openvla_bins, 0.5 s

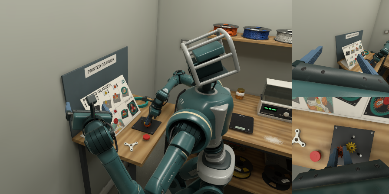R 8 157 1365, -42 79 45, 6 -47 88, 17. L -203 34 738, -39 -38 84, 89 7 45, 110. Base. Camera 1653, 3 -88 -47

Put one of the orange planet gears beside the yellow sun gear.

128 136 132 128 128 128 0 128 128 128 128 128 128 255 128 128 128
